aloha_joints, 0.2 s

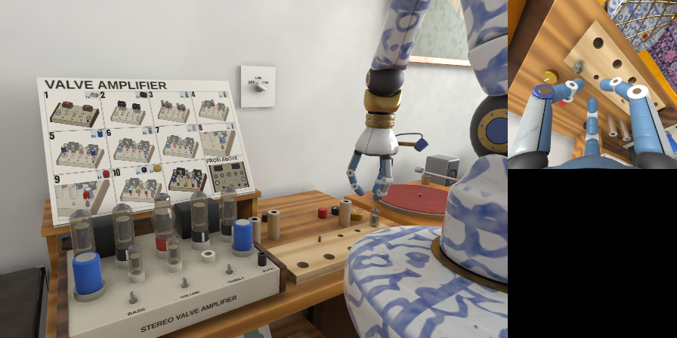R joints 7 17 -18 130 11 34 -136, 396 -134 919, 1 0 -100, -23 97 0, 28, tips 0 -23 146, 19 11 146, -19 11 146. Torso joints 547. Base. Camera -84 456 1151, 84 -48 -25, -49 -87 1
[0.118, 0.291, -0.318, 2.260, 0.185, 0.592, -2.382, 0.20, 0.000, -0.023, 0.146, 0.019, 0.011, 0.146, -0.019, 0.011, 0.146, 0.547, 0.000, 0.000, 0.000]

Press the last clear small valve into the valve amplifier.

[0.188, 0.361, -0.306, 2.211, 0.208, 0.574, -2.445, 0.20, 0.000, -0.022, 0.146, 0.018, 0.010, 0.146, -0.020, 0.011, 0.146, 0.547, 0.000, 0.000, 0.000]
